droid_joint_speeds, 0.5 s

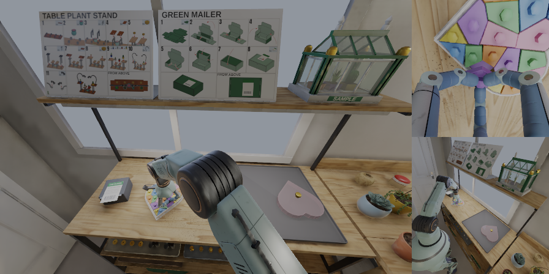R joints -44 51 76 -5 50 71, 430 428 46, 0 -1 -100, 92 -40 0, 9, tips 0 -12 131, 11 7 131, -11 6 132. Torso joints 313. Base. Camera 57 215 722, 81 5 -58, 6 -100 0

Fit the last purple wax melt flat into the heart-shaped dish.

[0.01, 0.05, -0.01, 0.00, -0.03, -0.02, 1.00, 0.000, 0.000, 0.000, 0.000, 0.000, 0.000, 0.000, 0.000, 0.000, 0.000, 0.000, 0.000, 0.000]
